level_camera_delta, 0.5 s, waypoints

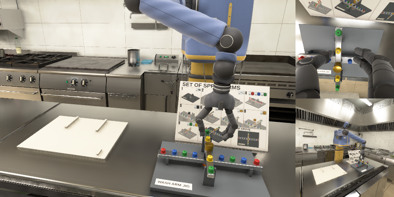R 269 428 730, -2 100 1, 98 2 -21, 62, tips 0 -46 178, 15 38 178, -15 38 178. Base. Camera 565, 0 36 93, 100 0 0

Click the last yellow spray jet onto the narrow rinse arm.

R504428517499500499508t500499499i500508500m500507500 B500500500
